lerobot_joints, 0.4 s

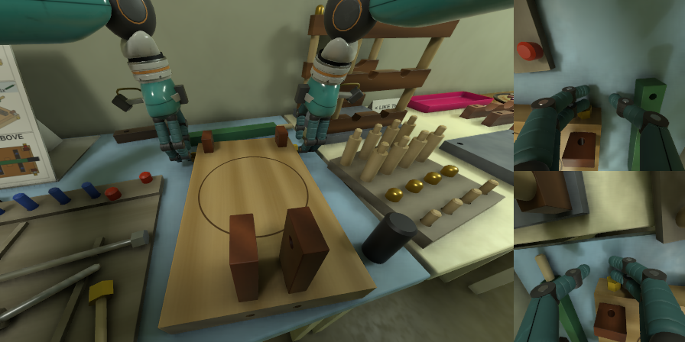R joints 80 42 -78 81 74 -67 -130, 563 -110 33, 22 8 -97, -96 -14 -23, 28, tips 0 -22 145, 12 21 147, -12 24 147. L joints 67 43 -56 80 73 -86 -126, 526 166 28, 1 -8 -100, 99 14 0, 27, tips 0 22 145, 12 -21 146, -12 -22 147. Torso joints 480. Base. Head 0 40. Camera 193 1 244, 77 0 -64, 0 -100 0
{"right_j1.pos": 80.4, "right_j2.pos": 41.7, "right_j3.pos": -78.1, "right_j4.pos": 81.1, "right_j5.pos": 73.9, "right_j6.pos": -66.6, "right_j7.pos": -129.8, "right_grip.pos": 22, "right_thumb_x.pos": 0.0, "right_thumb_y.pos": -22.2, "right_thumb_z.pos": 145.3, "right_index_x.pos": 11.5, "right_index_y.pos": 21.4, "right_index_z.pos": 146.9, "right_middle_x.pos": -11.5, "right_middle_y.pos": 23.5, "right_middle_z.pos": 147.1, "left_j1.pos": 66.9, "left_j2.pos": 42.6, "left_j3.pos": -56.4, "left_j4.pos": 80.0, "left_j5.pos": 72.9, "left_j6.pos": -85.6, "left_j7.pos": -125.5, "left_grip.pos": 21, "left_thumb_x.pos": 0.0, "left_thumb_y.pos": 22.3, "left_thumb_z.pos": 145.2, "left_index_x.pos": 11.5, "left_index_y.pos": -21.4, "left_index_z.pos": 146.2, "left_middle_x.pos": -11.5, "left_middle_y.pos": -21.7, "left_middle_z.pos": 147.0, "t1.pos": 479.8, "forward.pos": 0.0, "left.pos": 0.0, "turn_left.pos": 0.0, "pan.pos": 0.1, "tilt.pos": 40.0}

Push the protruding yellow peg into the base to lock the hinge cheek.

{"right_j1.pos": 80.4, "right_j2.pos": 42.6, "right_j3.pos": -77.6, "right_j4.pos": 81.8, "right_j5.pos": 74.4, "right_j6.pos": -66.7, "right_j7.pos": -130.2, "right_grip.pos": 22, "right_thumb_x.pos": 0.0, "right_thumb_y.pos": -22.1, "right_thumb_z.pos": 145.2, "right_index_x.pos": 11.5, "right_index_y.pos": 21.3, "right_index_z.pos": 146.9, "right_middle_x.pos": -11.5, "right_middle_y.pos": 22.5, "right_middle_z.pos": 147.0, "left_j1.pos": 66.6, "left_j2.pos": 43.4, "left_j3.pos": -56.0, "left_j4.pos": 80.9, "left_j5.pos": 73.1, "left_j6.pos": -85.5, "left_j7.pos": -125.0, "left_grip.pos": 21, "left_thumb_x.pos": 0.0, "left_thumb_y.pos": 22.0, "left_thumb_z.pos": 145.2, "left_index_x.pos": 11.5, "left_index_y.pos": -21.5, "left_index_z.pos": 146.0, "left_middle_x.pos": -11.5, "left_middle_y.pos": -20.0, "left_middle_z.pos": 146.9, "t1.pos": 479.8, "forward.pos": 0.0, "left.pos": -0.1, "turn_left.pos": 0.0, "pan.pos": 0.1, "tilt.pos": 39.9}
